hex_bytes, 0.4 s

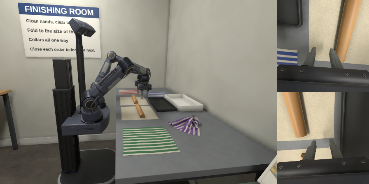R 59 337 1256, 0 100 0, 99 0 15, 35. L 24 339 1452, 0 100 0, -99 0 -15, 35. Base. Camera 401, 0 22 97, 100 -1 0

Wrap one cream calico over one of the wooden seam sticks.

A1D8AD90A7E8806803AEA76A7208E8800800800AEF800800800
